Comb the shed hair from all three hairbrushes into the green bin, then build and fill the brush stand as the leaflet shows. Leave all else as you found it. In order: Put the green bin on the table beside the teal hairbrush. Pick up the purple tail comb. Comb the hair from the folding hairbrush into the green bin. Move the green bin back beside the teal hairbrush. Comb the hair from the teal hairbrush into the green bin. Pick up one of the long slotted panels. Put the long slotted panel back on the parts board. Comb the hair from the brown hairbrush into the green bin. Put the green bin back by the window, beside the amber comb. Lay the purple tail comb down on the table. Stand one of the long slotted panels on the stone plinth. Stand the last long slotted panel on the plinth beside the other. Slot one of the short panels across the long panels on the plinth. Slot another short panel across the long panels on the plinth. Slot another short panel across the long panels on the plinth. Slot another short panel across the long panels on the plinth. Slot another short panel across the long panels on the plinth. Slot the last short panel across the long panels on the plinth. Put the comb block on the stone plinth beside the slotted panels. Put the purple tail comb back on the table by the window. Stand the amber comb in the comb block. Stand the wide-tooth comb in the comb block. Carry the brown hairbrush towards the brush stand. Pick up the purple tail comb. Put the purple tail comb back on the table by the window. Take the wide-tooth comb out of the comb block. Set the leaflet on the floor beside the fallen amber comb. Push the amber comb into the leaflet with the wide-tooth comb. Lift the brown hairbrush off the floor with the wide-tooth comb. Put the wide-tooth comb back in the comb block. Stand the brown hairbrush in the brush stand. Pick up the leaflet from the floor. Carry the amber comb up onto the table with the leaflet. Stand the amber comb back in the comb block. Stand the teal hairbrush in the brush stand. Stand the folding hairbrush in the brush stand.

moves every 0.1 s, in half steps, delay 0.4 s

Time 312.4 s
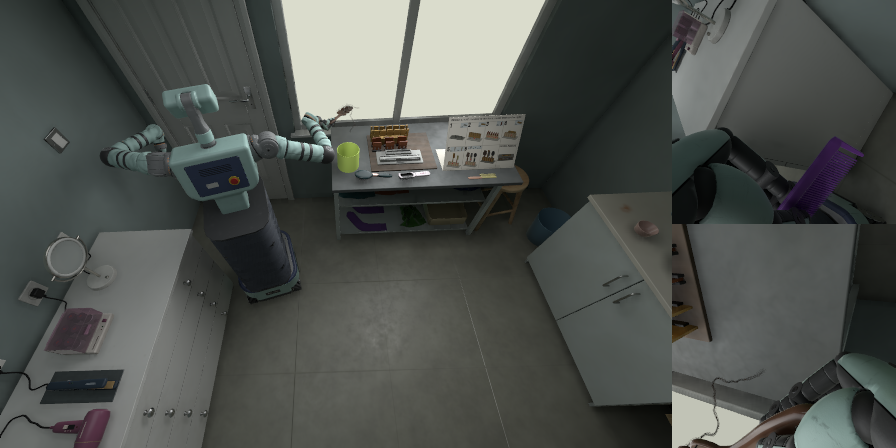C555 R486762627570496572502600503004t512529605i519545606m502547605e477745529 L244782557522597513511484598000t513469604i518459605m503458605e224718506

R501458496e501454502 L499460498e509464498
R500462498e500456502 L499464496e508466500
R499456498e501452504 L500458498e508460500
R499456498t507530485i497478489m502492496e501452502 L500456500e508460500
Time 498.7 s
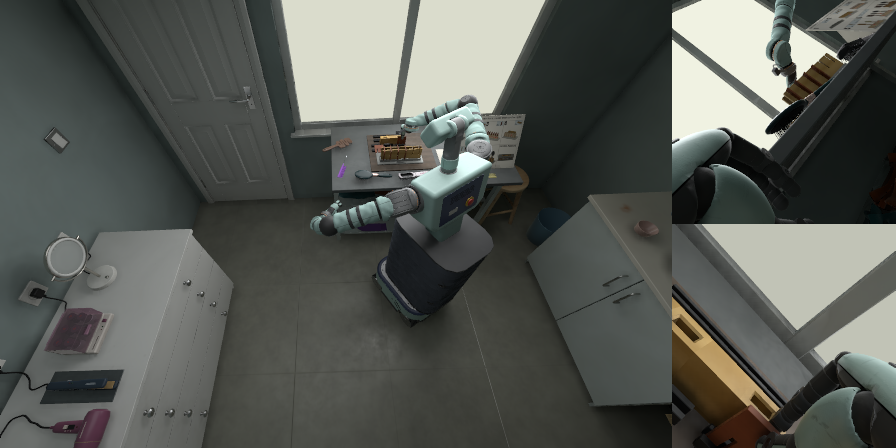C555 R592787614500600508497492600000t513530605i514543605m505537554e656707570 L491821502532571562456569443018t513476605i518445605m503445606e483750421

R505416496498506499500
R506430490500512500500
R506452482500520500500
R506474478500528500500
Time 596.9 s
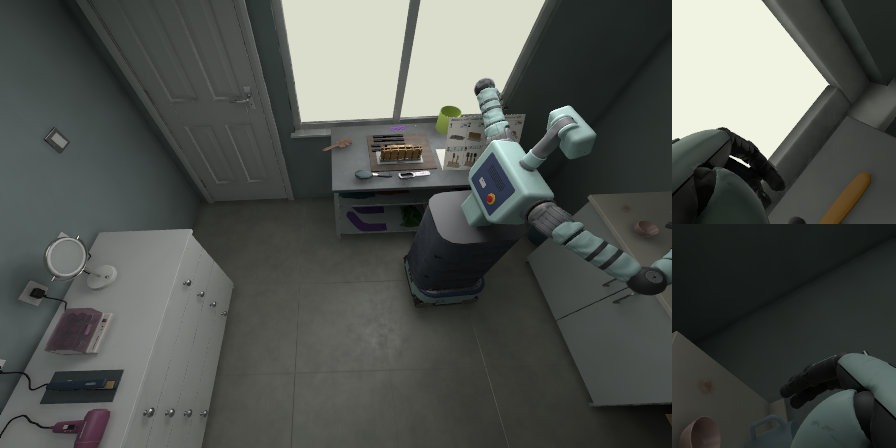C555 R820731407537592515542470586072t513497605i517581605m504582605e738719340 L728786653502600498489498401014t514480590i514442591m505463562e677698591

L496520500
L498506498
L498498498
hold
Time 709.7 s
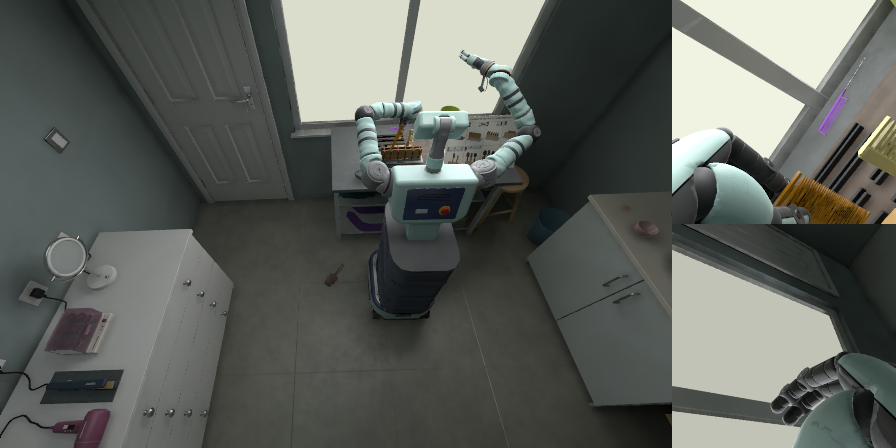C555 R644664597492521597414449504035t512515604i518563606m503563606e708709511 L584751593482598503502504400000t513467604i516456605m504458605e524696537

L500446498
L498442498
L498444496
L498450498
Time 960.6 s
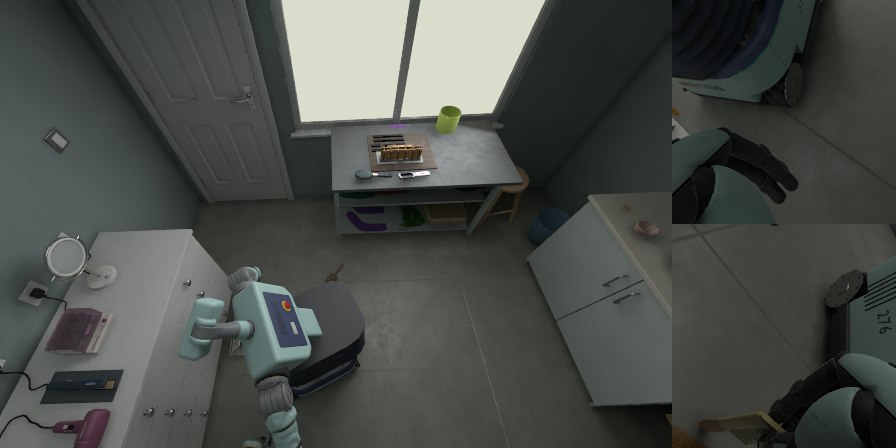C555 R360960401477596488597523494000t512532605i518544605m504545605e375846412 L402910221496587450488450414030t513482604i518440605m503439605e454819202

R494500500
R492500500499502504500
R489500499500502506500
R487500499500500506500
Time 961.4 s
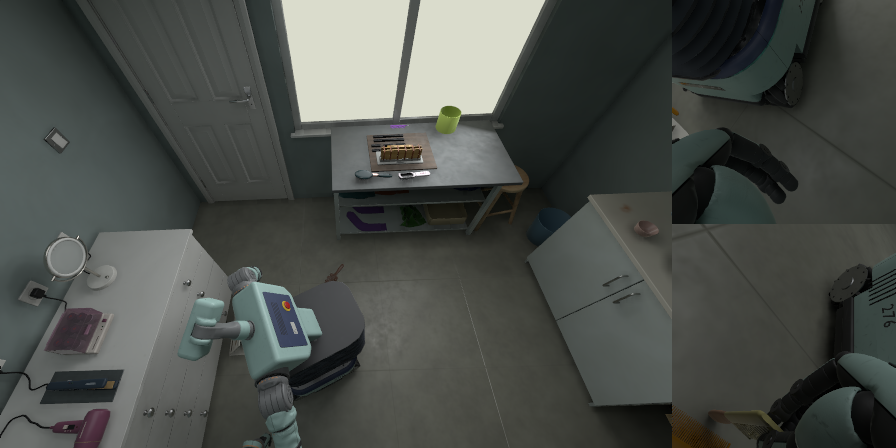C555 R357961400474596488597525494001t513532605i518545605m504546605e374846411 L402910221496587450488450414030t513482604i518440605m503439605e454819202

hold
R498498499t501512496i499491497m500499500
hold
hold
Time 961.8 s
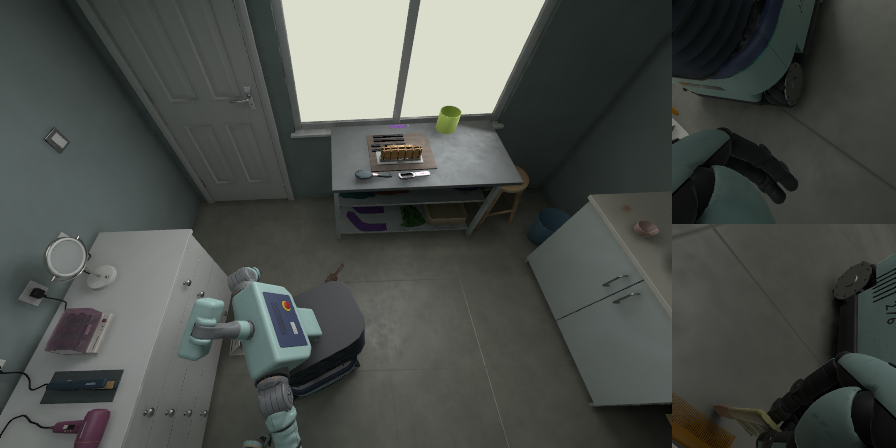C555 R355961400473595488596527494001t513532605i518546606m503546605e373846411 L402910221496587450488450414030t513482604i518440605m503439605e454819202

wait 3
R498498499501502504500
R498496499
hold
R500498500
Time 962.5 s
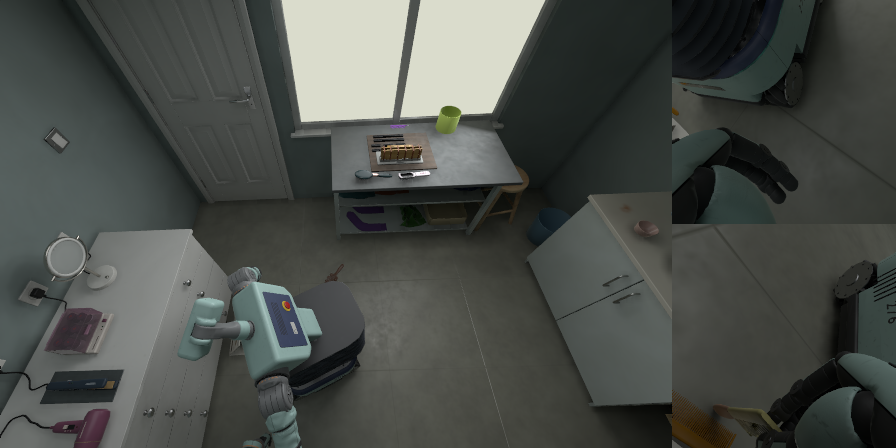C555 R355961400472595488596527494001t513532605i518546606m503546605e373846411 L402910221496587450488450414030t513482604i518440605m503439605e454819202

hold
hold
R504498501499498504500
R511498501498498507500
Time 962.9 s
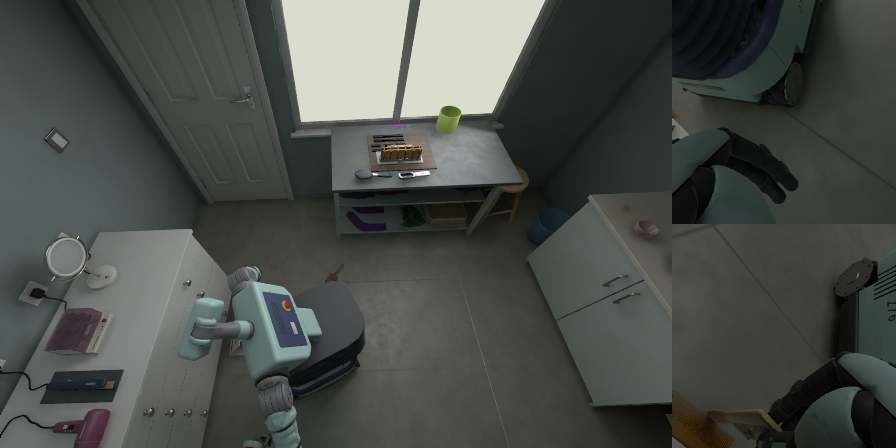C555 R355960400471595488596528493001t513532605i518545606m503546605e374846412 L402910221496587450488450414030t513482604i518440605m503439605e454819202

R515498502498500507500
R515498502498500507500
R517498501498500509500t500511496
R516498499499500511500
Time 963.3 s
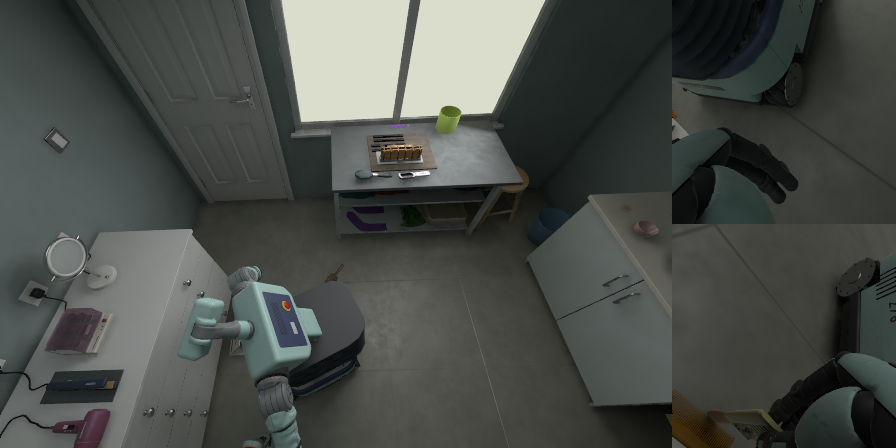C555 R355960400470595488595529494001t513532605i518545606m503546605e374846412 L402910221496587450488450414030t513482604i518440605m503439605e454819202

R516498499498500509500
R515496502498500509500
R513492502
R508486500501500502500
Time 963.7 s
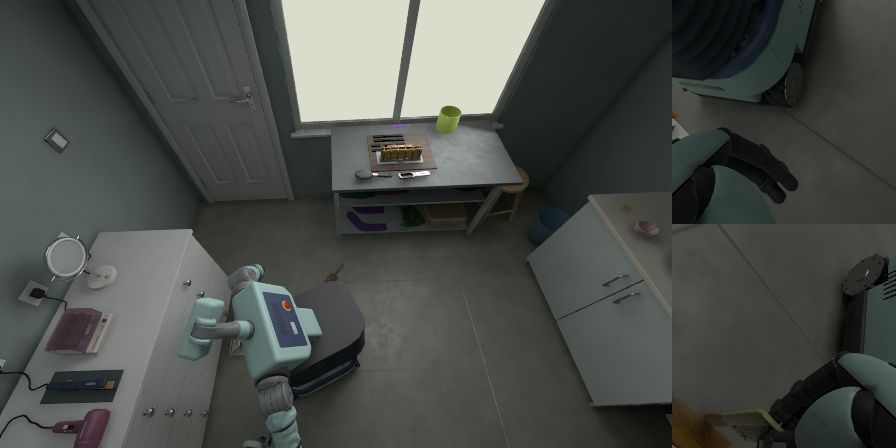C555 R359960401465593487594534494000t513533605i518545606m503546605e378845415 L402910221496587450488450414030t513482604i518440605m503439605e454819202

R504484501501500498500
R500484500501500496500
R498482499498500494500
R496482499498500494500
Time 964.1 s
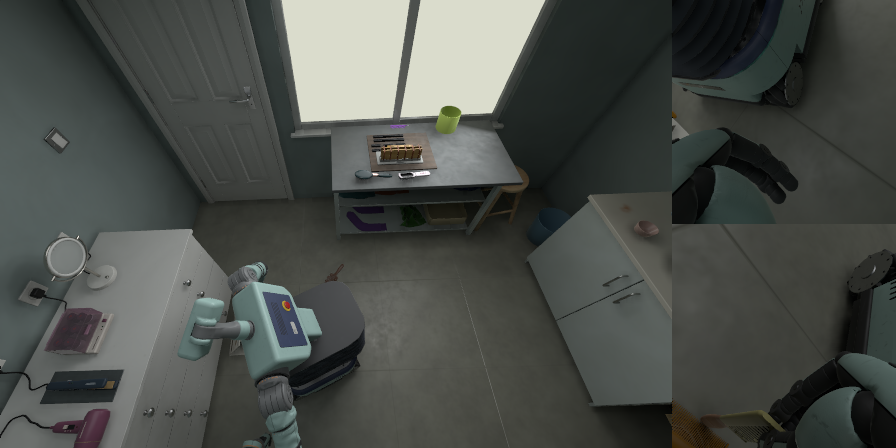C555 R361959401461591486592539493000t512533604i518545606m503546605e382843417 L402910221496587450488450414030t513482604i518440605m503439605e454819202

R492484500500500494500
R490486501501500496500
R489486499
R489486499499500498500
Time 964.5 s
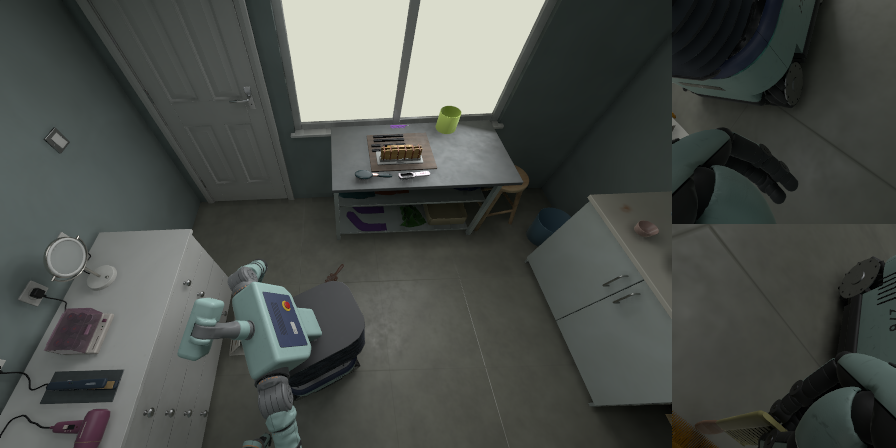C555 R361956401464592487593535493000t512533604i518544606m503546605e382841420 L402910221496587450488450414030t513482604i518440605m503439605e454819202

R487488499
R487490499
R487490499
R485490500
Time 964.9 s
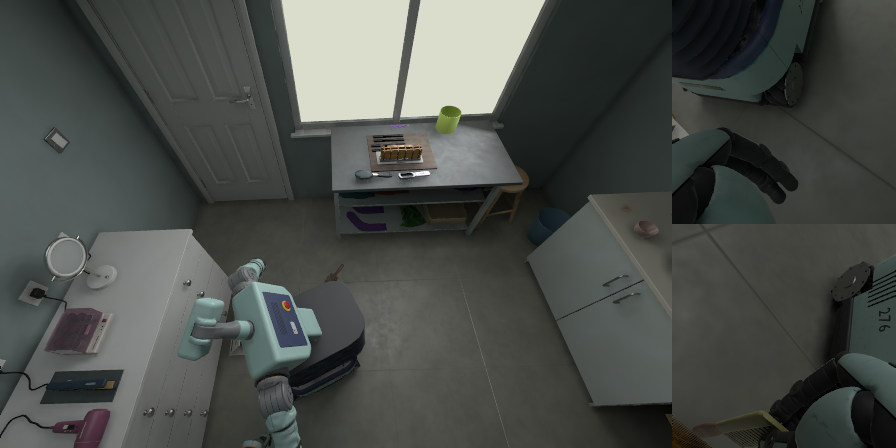C555 R359953401467594487594532494000t512533604i518544606m503546605e380840422 L402910221496587450488450414030t513482604i518440605m503439605e454819202

R485492498
R485494498
R487494499
R492492500
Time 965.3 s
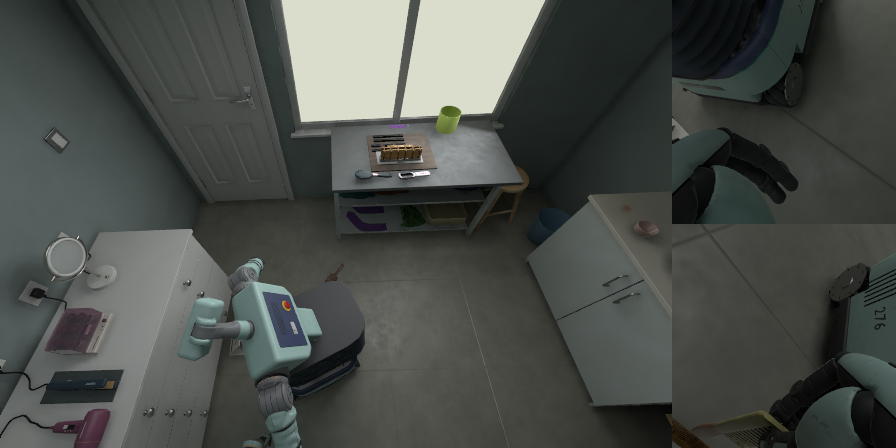C555 R356951400468594487595532494000t512533604i518544606m503546605e378839423 L402910221496587450488450414030t513482604i518440605m503439605e454819202

R496488499t502510496i499493497m500497498
R498486501
hold
hold
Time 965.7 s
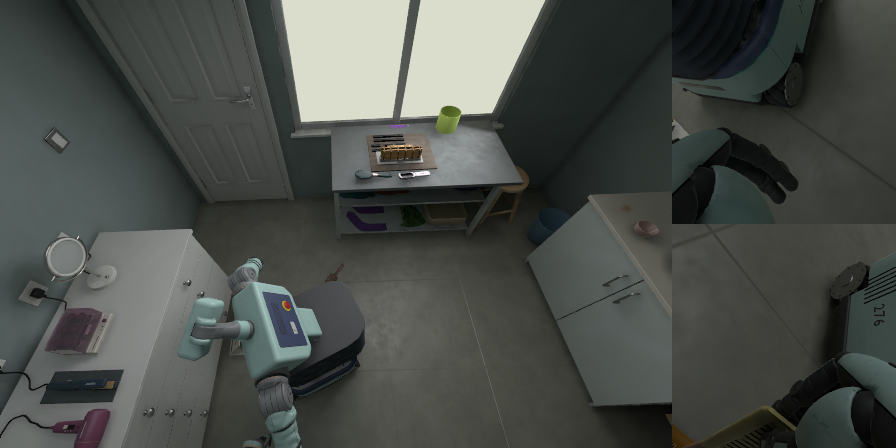C555 R353950400468594487595532494000t512534604i518544606m503547606e376839423 L402910221496587450488450414030t513482604i518440605m503439605e454819202

hold
R508494500
R516492499
R527490501
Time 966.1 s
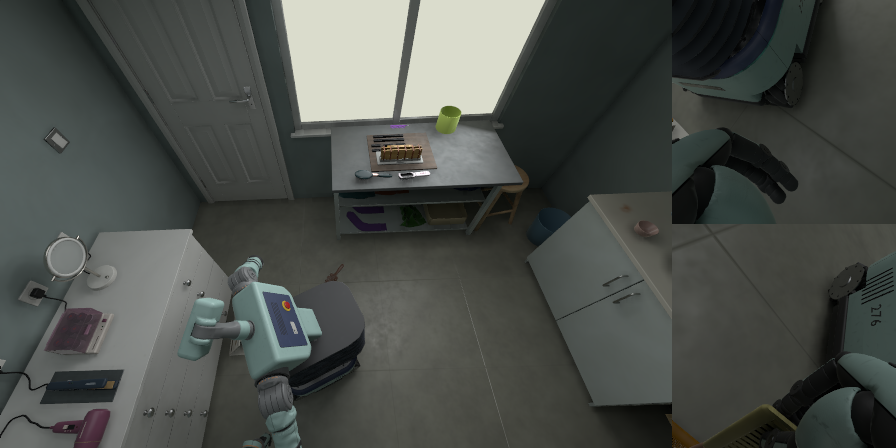C555 R353949400468594487595532494000t512534604i518544605m503547605e376837424 L402910221496587450488450414030t513482604i518440605m503439605e454819202

R536486502
R539484499499500498500
R536482496500502494500
R522480490501504487500
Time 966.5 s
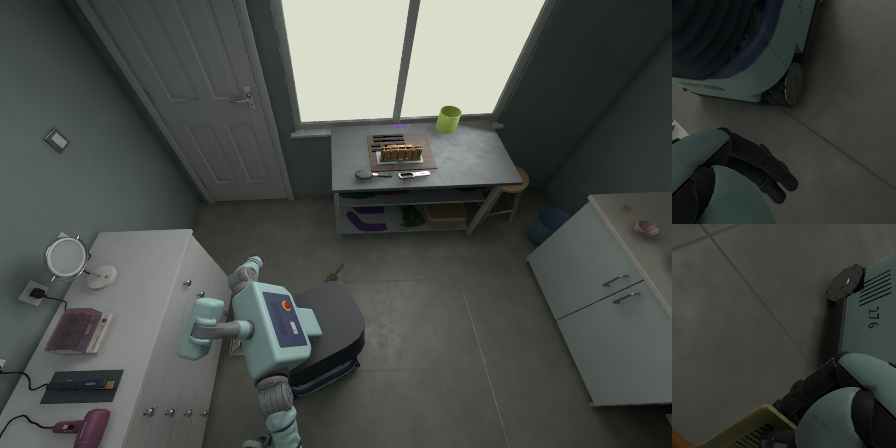C555 R355948400468594487595532494000t512534604i518544605m503547605e377837425 L402910221496587450488450414030t513482604i518440605m503439605e454819202

R506480484499506482500
R491480476499510475500
R482478472500514471500
R480478473500512471500t503509497
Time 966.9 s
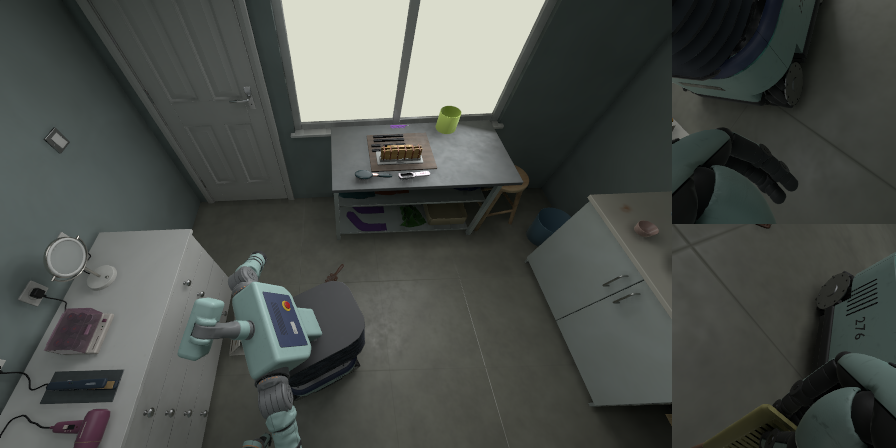C555 R363945400471595488596529493000t512534604i518544605m503547605e381834428 L402910221496587450488450414030t513482604i518440605m503439605e454819202

R480480474501510473500
R484484482500508479500
R490490486498506486500
R496494493
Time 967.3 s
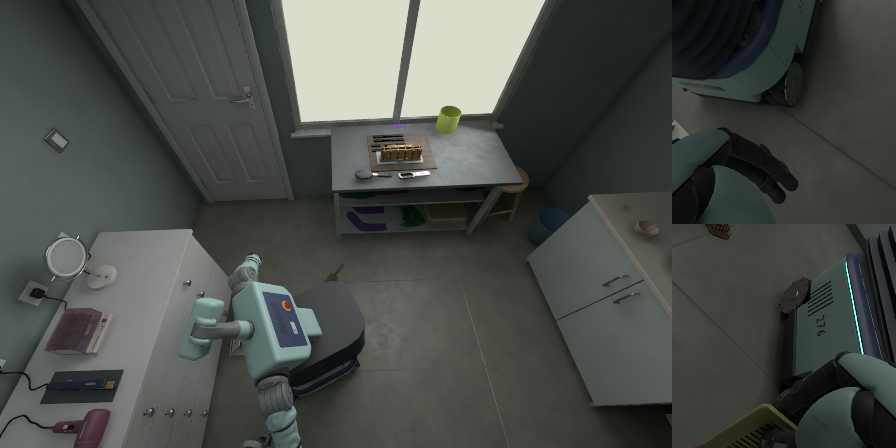C555 R361941394488599489598510484000t512534604i518544605m503547605e375834427 L402910221496587450488450414030t513482604i518440605m503439605e454819202

hold
hold
hold
B497500497
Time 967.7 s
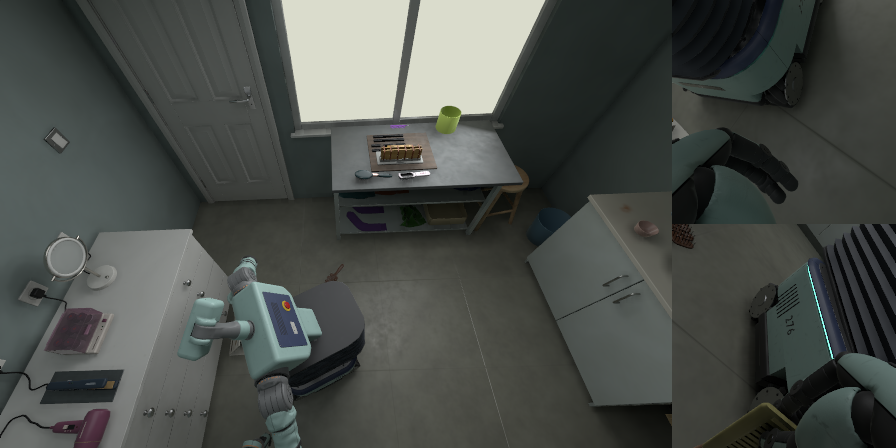C555 R359938390501599489598497479000t513534604i518544605m503547605e368836423 L402910221496587450488450414030t513482604i518440605m503439605e454819202

B486499488
B471499474
B458499462
B449499454
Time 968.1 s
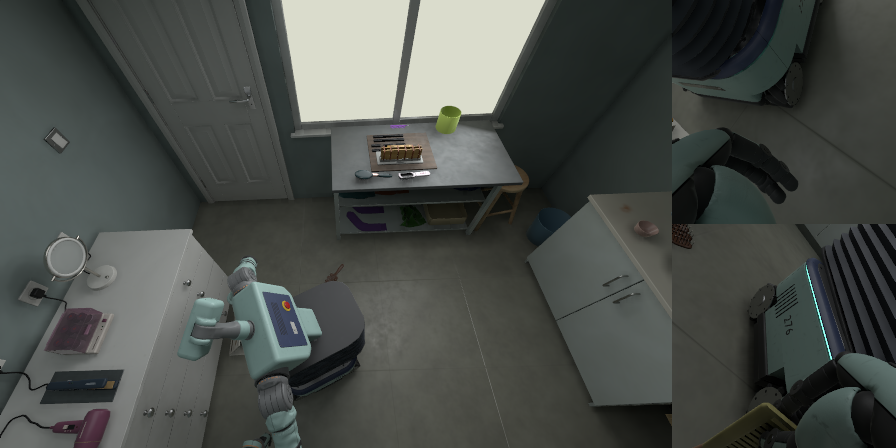C555 R359938391501599489598496479000t513534604i518544605m503547605e368836423 L402910221496587450488450414030t513482604i518440605m503439605e454819202

B444499449
B443499448
B447499452
B456499460
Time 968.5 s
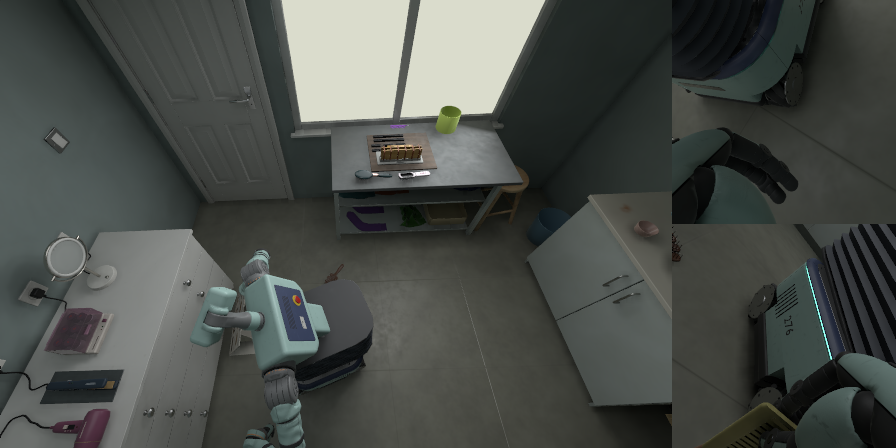C555 R377938405500599489596497471000t513534604i518544605m503547605e385836434 L405910232491587451480450416030t513482604i518440605m503439605e455819206

B469499471
B484500485
B492498493
R499498498502500499500 B488491488
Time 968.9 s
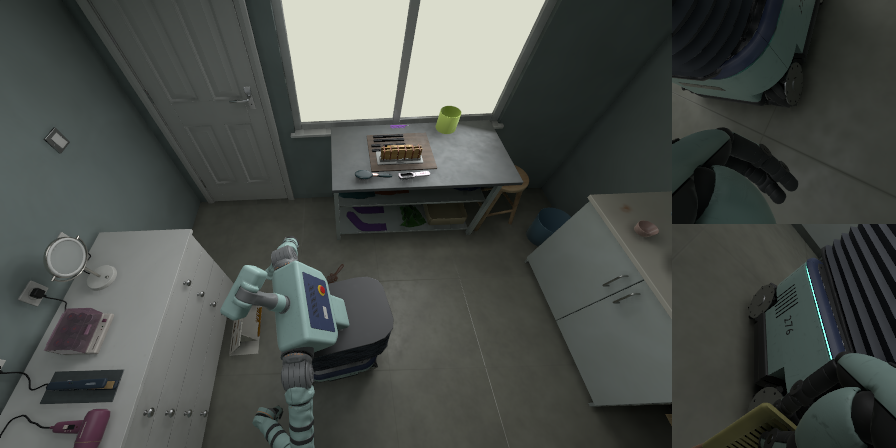C555 R410938424498599489590497457000t513534604i518544605m503547605e423836452 L412910249484587453468450420030t513482604i518440605m503439605e457819217

B477483477
B466476467
B459471460
B454468455
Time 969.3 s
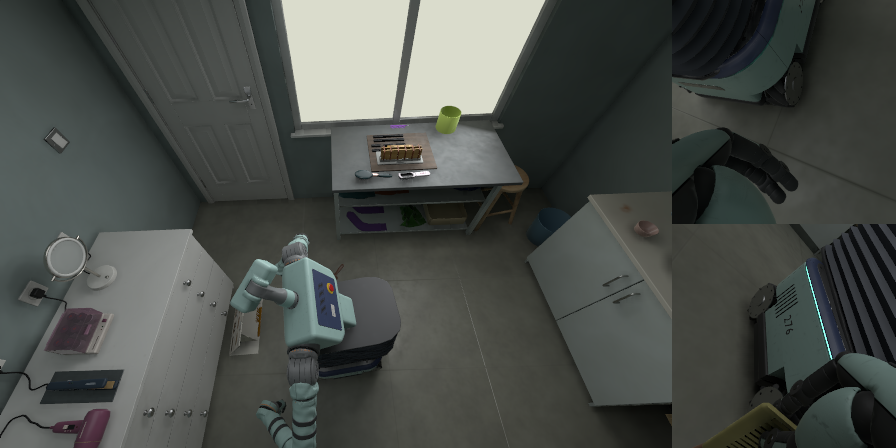C555 R420938430498599489588496452000t513534604i518544605m503547605e437837457 L413911255482587454463451421030t513482604i518440605m503439605e458820221

B452467453
R500496500 B454468454
B459472459
B466477467
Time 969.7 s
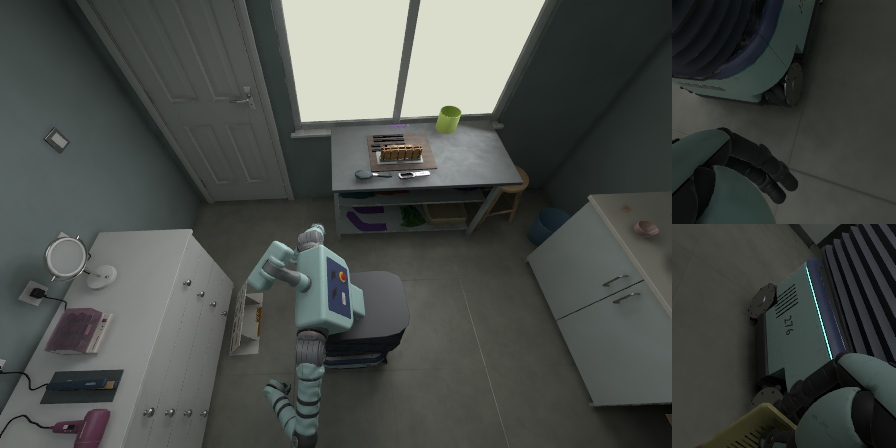C555 R443938450497599490582497443000t513534604i518544605m503547605e460836473 L418910277477587456456450426030t513482604i518440605m503439605e459819236

B476484477
B488492488
hold
hold
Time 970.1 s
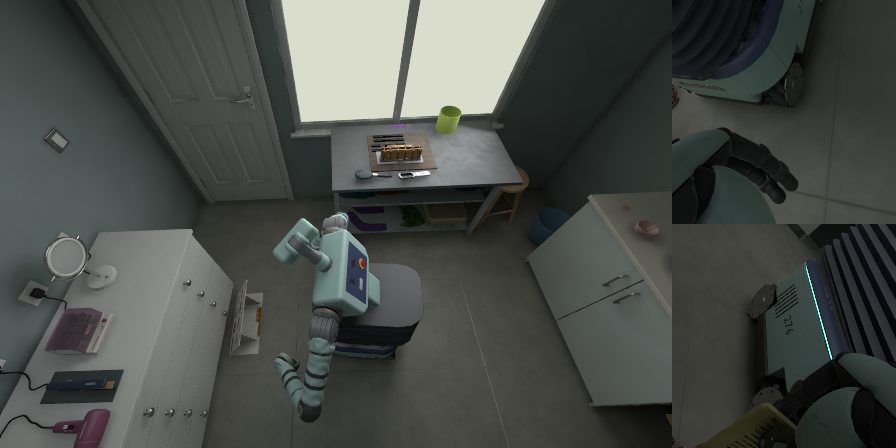C555 R474938471495599490574497433000t513534604i518544605m503547605e495836492 L426910302471586459446450432030t513482604i518440605m503439605e461819257

hold
hold
hold
hold
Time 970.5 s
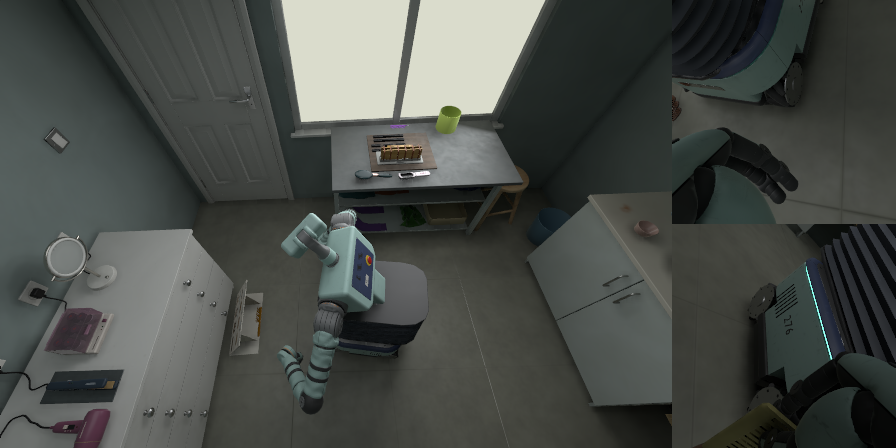C555 R482938475496599490572496431000t513534604i518544605m503547605e507836497 L428910308470587460444450434030t513482604i518440605m503439605e462820264

R501502496
R500508492
R498514485499498499500
R499520477
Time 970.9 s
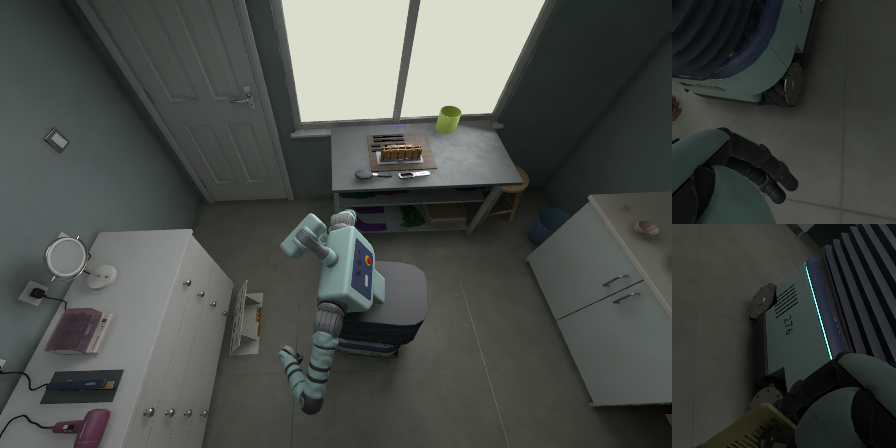C555 R482938475495599490572497431000t513534604i518544605m503547605e507836497 L429910308470587460444450434030t513482604i518440605m503439605e463819264

R499524475499498499500
R499526475
R499524477500500497500
R500522482
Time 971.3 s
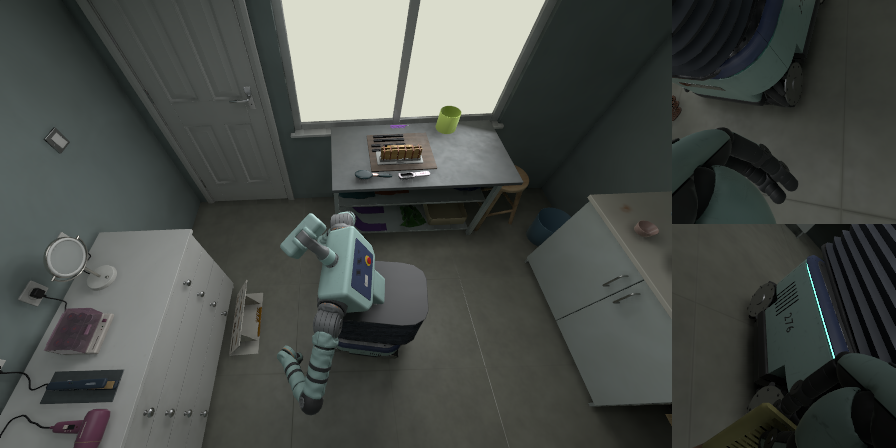C555 R481941472496599490572496431000t513534604i518544605m503547605e505838495 L429910308470587460444450434030t513482604i518440605m503439605e463819264

R498518487
R500514494500498500500
R500512497
R501512499500500500500
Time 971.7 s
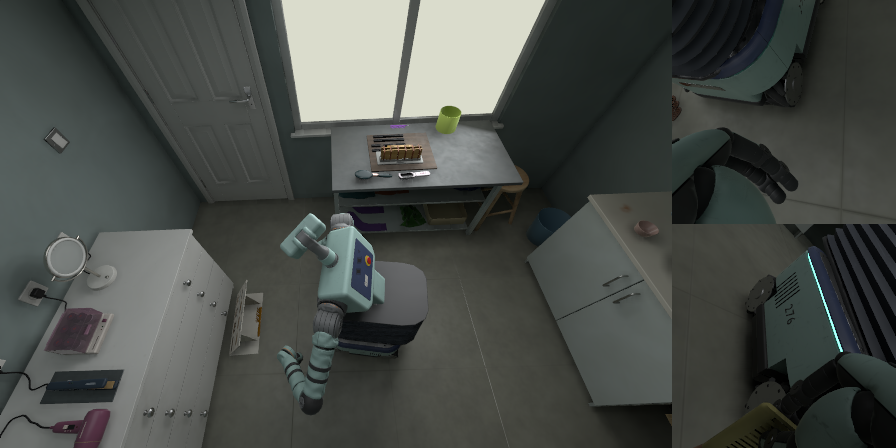C555 R481947467498599489573494432000t513534604i518544605m503547605e502843489 L428910308470587460444450434030t513482604i518440605m503439605e463819264

R501508501
R500504500
hold
R500498500
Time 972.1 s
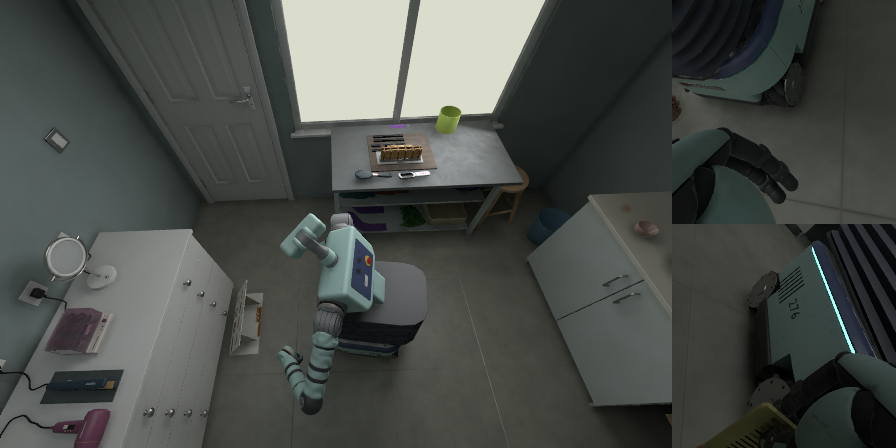C555 R481951466498599488573493432000t513534604i518544605m503547605e499846485 L428910308470587460444450434030t513482604i518440605m503439605e463819264

hold
hold
R501498499t501508497i499492496m500497499
R501500499
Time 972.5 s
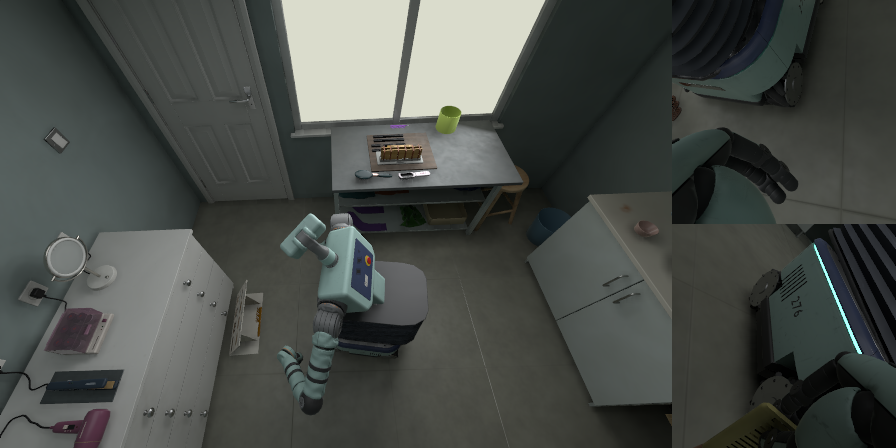C555 R481953466498599488573493432000t513534604i518544605m503547605e498847484 L429910308470587460444450434030t513482604i518440605m503439605e463819264

R501502501
R501502501
R503502500
R501502499
